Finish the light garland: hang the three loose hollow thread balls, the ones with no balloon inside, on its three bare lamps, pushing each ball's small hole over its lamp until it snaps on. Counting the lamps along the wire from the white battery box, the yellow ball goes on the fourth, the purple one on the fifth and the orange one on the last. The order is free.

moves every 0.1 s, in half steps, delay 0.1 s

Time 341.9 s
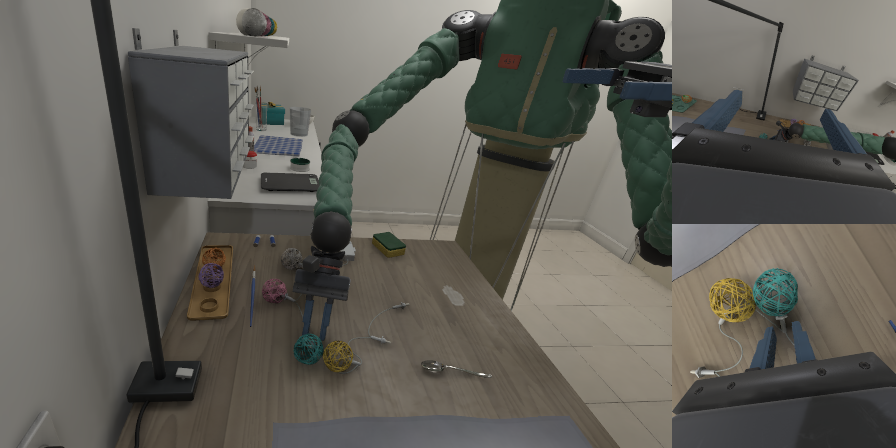C526 R501636392492581442401500515024e518558546 L592503391401507490490495599110e714590452

hold
hold
R502498501500500500476
hold
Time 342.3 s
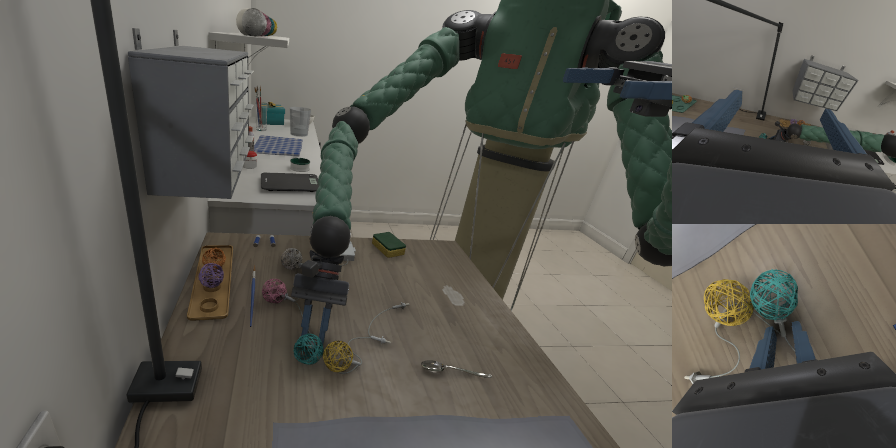C526 R501637391492581442401500515024e518557545 L592503391401507490490495599110e714590452

hold
hold
hold
hold
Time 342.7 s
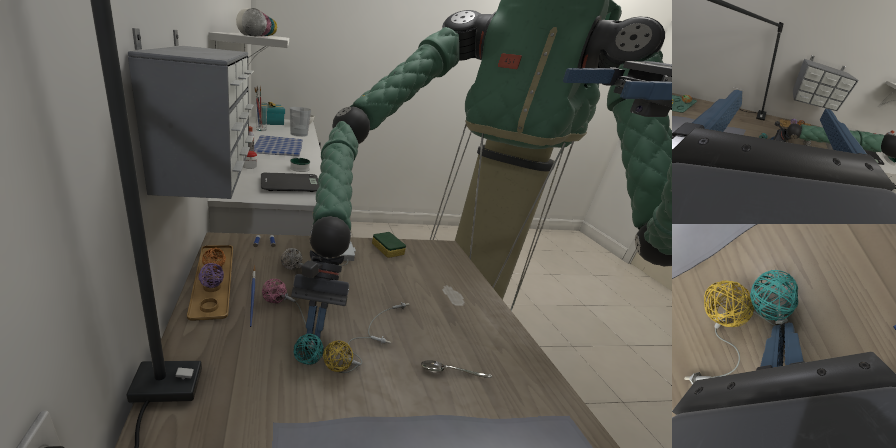C526 R501637391491581442401500515005e518557545 L592503391401507490490495599110e714590452

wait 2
R501494506498508499500
R498490506498514499500
R498488506500518500500
R499488504502518501500
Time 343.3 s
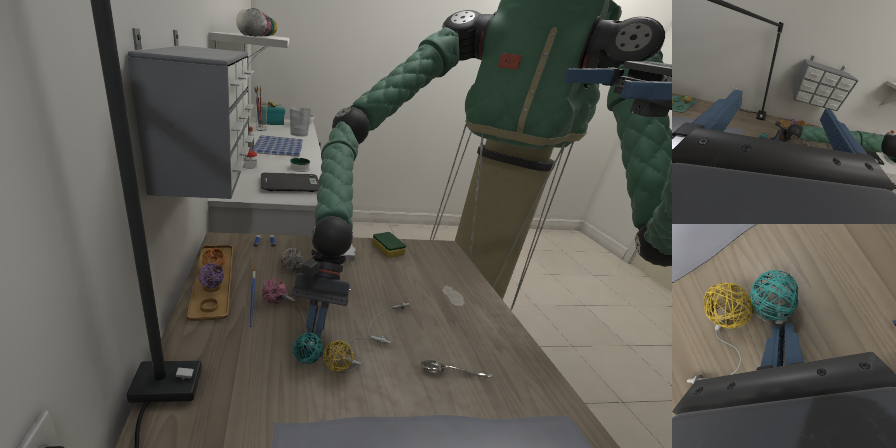C526 R500636391488581442402501521005e518557546 L592503391401507490490495599110e714590452

R499492504500520500500
R498494503500524500500
R498494506500530500500
R496494505500534500500
